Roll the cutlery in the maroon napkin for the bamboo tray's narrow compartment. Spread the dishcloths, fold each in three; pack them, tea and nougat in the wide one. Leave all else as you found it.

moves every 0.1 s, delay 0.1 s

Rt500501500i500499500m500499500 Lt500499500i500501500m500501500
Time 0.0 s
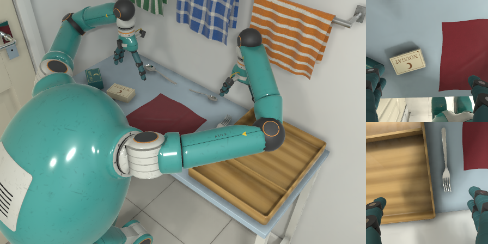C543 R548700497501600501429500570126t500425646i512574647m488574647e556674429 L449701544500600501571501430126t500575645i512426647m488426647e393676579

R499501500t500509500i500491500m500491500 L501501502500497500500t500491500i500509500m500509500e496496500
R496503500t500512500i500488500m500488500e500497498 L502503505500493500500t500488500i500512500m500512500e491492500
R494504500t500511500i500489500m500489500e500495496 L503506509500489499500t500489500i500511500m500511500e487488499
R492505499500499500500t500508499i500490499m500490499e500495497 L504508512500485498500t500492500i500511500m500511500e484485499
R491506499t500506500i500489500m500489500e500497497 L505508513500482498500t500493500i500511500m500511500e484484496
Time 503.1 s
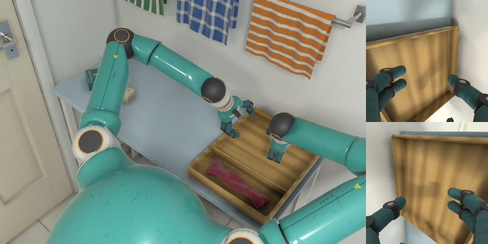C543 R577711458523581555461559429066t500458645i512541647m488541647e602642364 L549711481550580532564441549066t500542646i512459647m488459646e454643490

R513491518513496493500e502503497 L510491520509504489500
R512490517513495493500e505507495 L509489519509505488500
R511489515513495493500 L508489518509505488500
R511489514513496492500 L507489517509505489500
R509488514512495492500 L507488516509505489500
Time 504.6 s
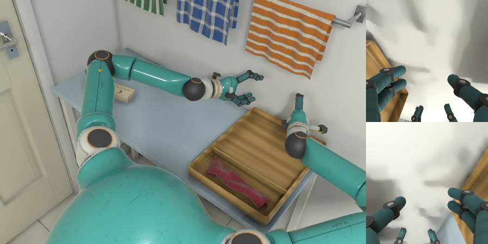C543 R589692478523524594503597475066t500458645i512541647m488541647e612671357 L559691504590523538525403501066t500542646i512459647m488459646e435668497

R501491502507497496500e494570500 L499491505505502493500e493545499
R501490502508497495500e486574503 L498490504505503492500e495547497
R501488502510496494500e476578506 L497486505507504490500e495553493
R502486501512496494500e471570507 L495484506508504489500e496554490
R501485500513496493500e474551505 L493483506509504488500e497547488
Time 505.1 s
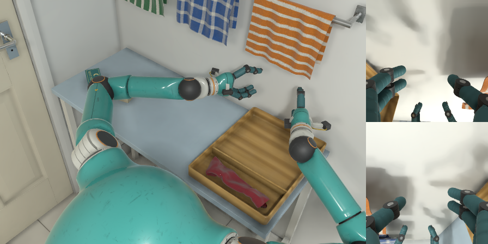C543 R590685479518508598512599490066t500458645i512541647m488541647e607709357 L559685506594508534512401490066t500542646i512459647m488459646e431694496

R499485499514495493500e480534502 L492483504509504488500e498539488
R497484497514495493500e486523499 L492483503509505488500e498532488
R497484496513496493500e490516497 L491484502509505488500e497526489
R496485494513495493500e492513497 L489485501509504488500e496521490
R495486493513495493500e493512496 L488486500509504488500e496517491
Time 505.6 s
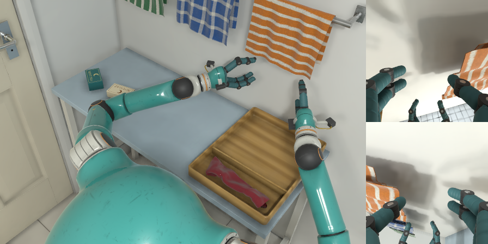C543 R590676478510482598525596515066t500458645i512541647m488541647e597727358 L554675508595482525489404473066t500542646i512459647m488459646e429713490

R495486492512495493500e494510496 L487487499509505488500e496515492
R496487492511495494500e495508496 L487488499508505489500e496512493
R497490493510496495500 L489491499506504492500
R498494494507498497500 L492493499505502494500
R499498497503499498500 L496497499
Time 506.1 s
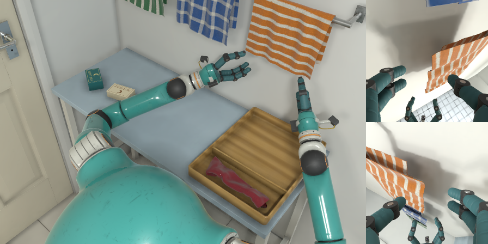C543 R587669473498461592534586537066t500458645i512541647m488541647e594731355 L547668508591461513468413461066t500542646i512459647m488459646e426720486

R499499499
L500500500
hold
R501499503 L502498502
R506496509500500501500 L507494507
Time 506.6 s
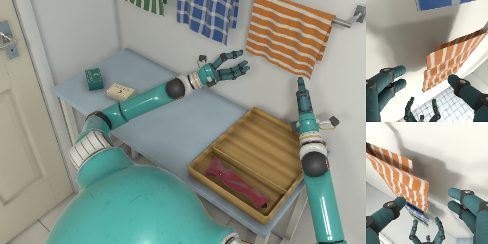C543 R587668472496459591535585540066t500458645i512541647m488541647e595731355 L546667508590458511466415459066t500542646i512459647m488459646e426721486

R509493514e501494514 L511491511
R510493515e500494515 L512491512500501500500
R509491514e501492514 L511490511
R509489513e503490513 L511489510
R508491511 L510490508e508486507
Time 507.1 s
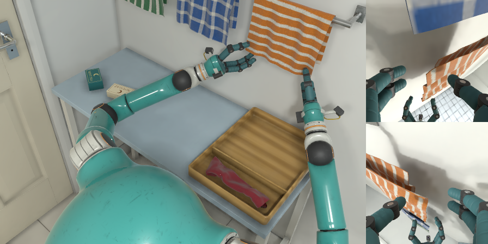C543 R592664480496458591534585540066t500458645i512541647m488541647e595728361 L552662513590458510465415460066t500542646i512459647m488459646e431715490

R504496506 L505495505e504491504
Le501498501
R500501500 L500501500
hold
hold
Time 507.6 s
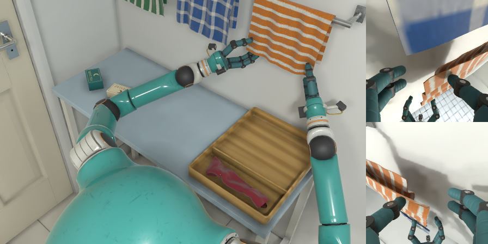C543 R593662482496459591534585540066t500458645i512541647m488541647e596725364 L554660515590458510465415460066t500542646i512459647m488459646e434711492

hold
hold
hold
R500498500501500500500t500505500i500495500m500495500 L500498500t500495500i500505500m500505500
R500497500 L500496499
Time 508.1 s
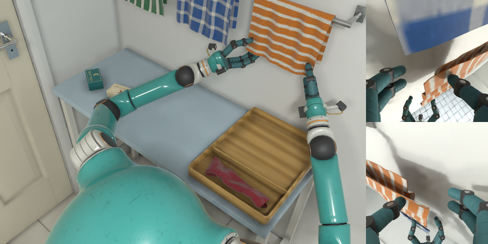C543 R593662482497458591534585540066t500458645i512541647m488541647e596725364 L554660515590458510465415460066t500542646i512459647m488459646e434711492

R499496500t500505500i500495500m500495500 L499496499t500495500i500505500m500505500
R499496499t500505500i500495500m500495500e496503504 L499496499t500495500i500505500m500505500
R499496499t500505500i500495500m500495500e496504504 L499496499t500495500i500505500m500505500
R500497499t500505500i500495500m500495500e498501502 L500496499499499500500t500495500i500505500m500505500
Rt500505500i500495500m500494500e499500501 Lt500495500i500506500m500505500
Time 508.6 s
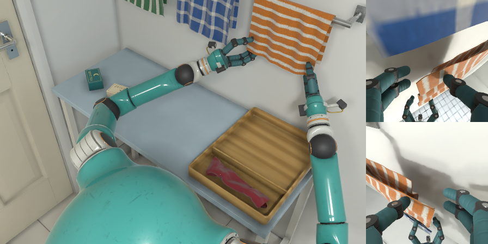C543 R593660482497458591534585541051t500466645i512533647m488533647e595726365 L554658514590458511465415460050t500534646i512466647m488467647e434710492

R500499500t500505500i500495500m500494500 L500499500500500500500t500494500i500506500m500505500
Rt500505500i500495500m500494500 Lt500494500i500506500m500505500
Rt500505500i500495500m500494500 Lt500494500i500506500m500505500
Rt500505500i500495500m500494500 Lt500494500i500506500m500505500
Rt500504500i500495500m500494500 Lt500494500i500506500m500505500
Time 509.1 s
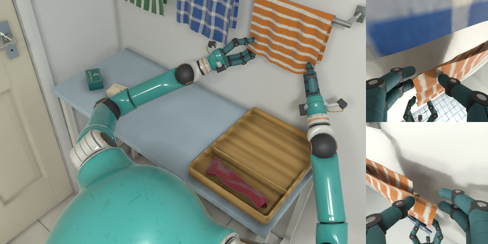C543 R593659482497458591534585541035t500473645i512526647m488525647e595726366 L554658514590458511466415460034t500525646i512475647m488474647e434711492

Rt500504500i500495500m500494500 Lt500494500i500506500m500505500
Rt500504500i500495500m500494500 Lt500494500i500506500m500505500
Rt500504500i500495500m500494500 Lt500494500i500506500m500505500
Rt500504500i500495500m500494500 Lt500494500i500506500m500505500
Rt500504500i500495500m500494499 Lt500494500i500506500m500505500
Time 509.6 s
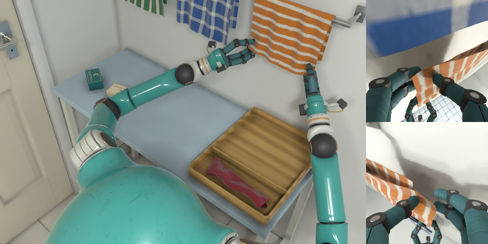C543 R593659482497458591534585541021t500479645i512519647m488516647e595726366 L554658514590458511466415460017t500516646i512483647m488481647e434711492

R495497494499500502500t500504500i500495500m500494499 L495498494499500501500t500494500i500506500m500505500
R488493487497500503500t500504500i500495500m500494500 L489494487498500503500t500494500i500506500m500505500
R484491483496500503500t500504500i500495500 L485492483497500503500t500494500i500506500m500505500
R484490482497500503500t500504500i500495500m500495500 L485492483497500503500t500494500i500506500m500505500e490505496
R485491482497500503500t500504500i500495500m500494500 L486493483497500503500t500494500i500507499m500505500e491506496
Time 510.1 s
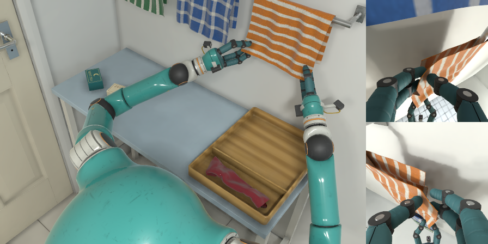C543 R588656476498462592531588537008t500485645i512512647m488509647e591730367 L549655509592462513469413463000t500507646i512492647m488488647e430710491

R486492483496500502500t500504500i500495500 L487493483497500503500t500495500i500507499m500505500
R490494489497500502500t500504500i500495500m500495500 L491495489498500502500i500507499m500505500
R496497496t500504501i500494500m500495500 L496498496t500497499i500503499m500506500
R500500500500500500500t500505500i500494500 Lt500497498m500506499
Rt500506499i500494499 Lm500507499
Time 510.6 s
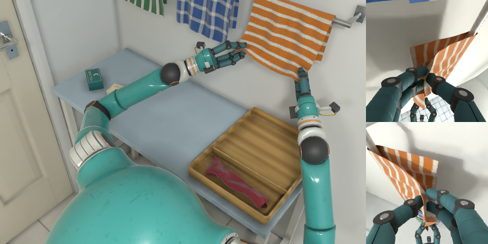C543 R583654470500466594528590533000t500489646i512506648m488503648e589732368 L544653503593466514472410466000t500506648i512494649m488493648e426712490

R500500500t500505498i500496498m500495498 Lt500490495i500509496m500505497
Rt500512495i500491496m500490495 Lt500484492i500514494m500509495
Rt500517491i500487493m500485492 Lt500479489i500517492m500513493
Rt500520490i500485492m500484491
Rm500484492
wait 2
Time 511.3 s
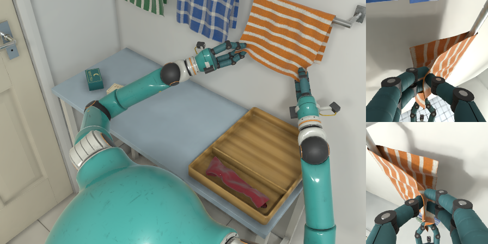C543 R583654470500466594528590533000t500490646i512503647m488503648e589732368 L544653503593466514472410466000t500504646i512495648m488494647e426712490

hold
Rt500518491
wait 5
R497497497498500501500 L498498497498501501500
R495494494496499503500 L495495494496501503500
R492492490495499505500 L492492491494501505500
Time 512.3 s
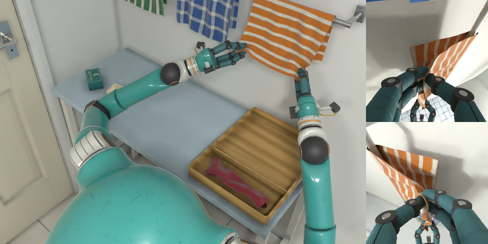C543 R583653469500467594527591532000t500491646i512502646m488502648e589732368 L544653503593466514472410467000t500504646i512495648m488494647e426711490

R490491488493499505500 L490490488493502506500
R489490486492499506500 L489489487493502507500
R489490486492499506500 L489490487493501507500
R488490486492498506500 L489490486493501507500
R488490485492498506500 L489490485492502507500
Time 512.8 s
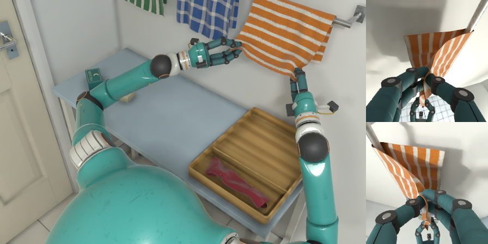C543 R577649463500479598517596521000t500491646i512502646m488502648e591727372 L538648496597479515482404480000t500504646i512495648m488494647e420702492

R488489485492498506500 L488490485492502506500
R488490485492499506500 L487490485493502506500e486474499
R487490484492499506500 L487490484493502507500e485470498
R487490483492498506500 L487490484493502507500
R488492485492499506500 L488492485493501507500
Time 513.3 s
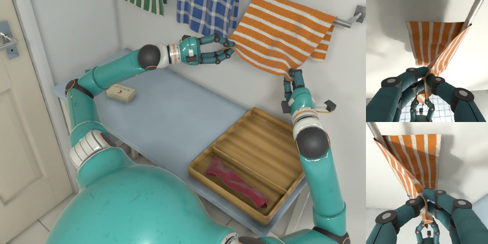C543 R570643454499493600505600507000t500491646i512502646m488502647e595716377 L532643488599493514494400494000t500504646i512495648m488494647e413689492

R490494488492499506500 L490494487492501507500
R491496490493499506500 L491496489492501506500
R492498490493500506500 L492498491493500506500
R492498490492500506500 L492499491493500507500
R492498490492500507500 L491498490492501507500
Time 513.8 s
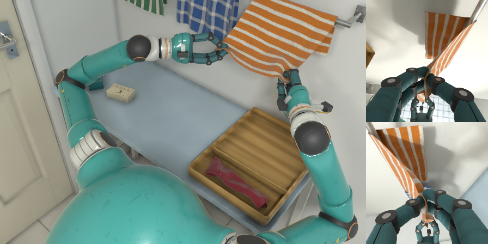C543 R565641447497507600493599492000t500491646i512501646m488502647e598705382 L526640481599508513507401508000t500504646i512495648m488495647e409678491

R491498490492500507500e506477502 L491498490492500506500
R491498490492500506500e511474494 L491498489493500506500
R491498489492500506500e512473491 L491497488493501507500
R490498488492500507500e510473491 L490497489492500507500
R490498488492500507500e509474491 L490498488492500506500
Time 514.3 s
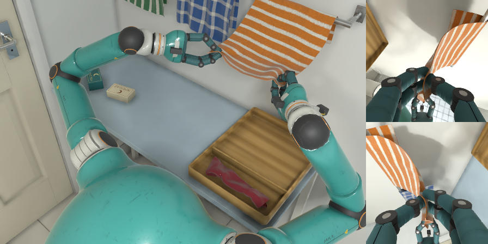C543 R560640442496522598481596478000t500491646i512501646m488501647e602691381 L521640475597522510519404522000t500504646i512495648m488495647e407671489

R490497488493500506500e508475490 L490497487493500506500
R489497488493500506500e507474489 L490498488493500507500
R488496487492500506500e506472489 L489497487492501507500
R488497486492500507500e506474487 L488497487492501507500
R489496486493500507500e504475487 L488496486493500506500
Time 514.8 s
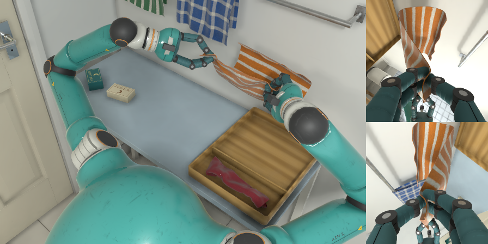C543 R553639435493535593470588465000t500491646i512501646m488501647e606677375 L515639468594535506531412536000t500504646i512495648m488495647e405663486

R488496486493499506500e503475487 L488496485493500506500
R488496486493499506500 L488496486492500507500
R490497488494500506500e501482489 L490497489494500506500
R493497491495500504500e501483488 L493498492496501504500
R497498495497500502500e501491493 L496499495
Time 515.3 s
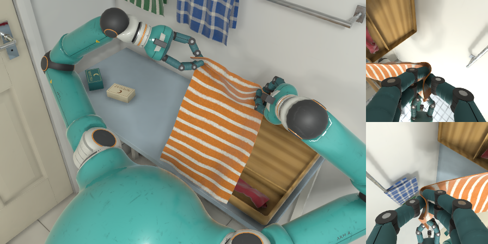C543 R547638427488545588460579454000t500491646i512501646m488501647e607664369 L508637461589546501540422547000t500504646i512495648m488495647e405658485

L499500498499500501500
L500500500
hold
hold
R499500500
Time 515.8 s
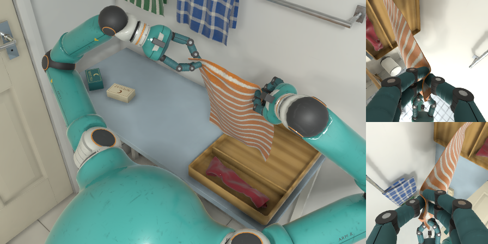C543 R546637426487548587458577452000t500491646i512501646m488501647e608662367 L507637459588548499542424549000t500504646i512495648m488495647e406658485

hold
hold
hold
hold
hold
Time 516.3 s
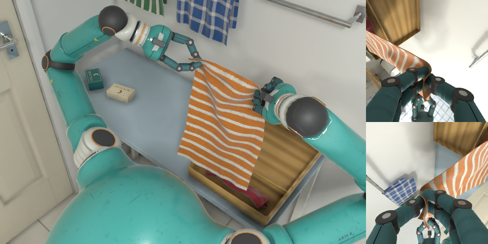C543 R546637426487548587458577452000t500491646i512501646m488501647e607662367 L507637459588548499542424549000t500504646i512495648m488495647e406658485

hold
hold
hold
hold
hold
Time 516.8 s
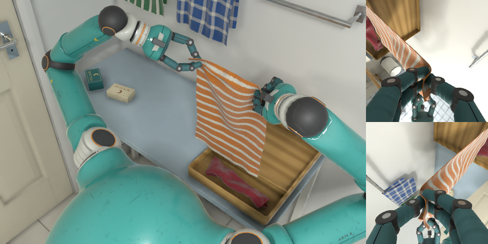C543 R546637426487548587458577452000t500491646i512501646m488501647e607662367 L507637459588548499542424549000t500504646i512495648m488495647e406658485

hold
hold
hold
hold
hold
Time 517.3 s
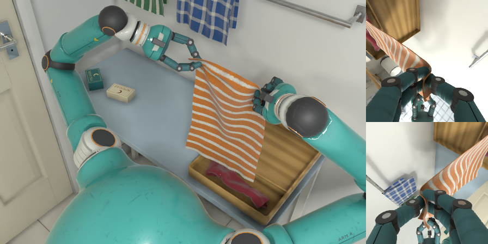C543 R546637426487548587458577452000t500491646i512501646m488501647e607662367 L507637459588548499542424549000t500504646i512495648m488495647e406658485

hold
hold
hold
hold
hold
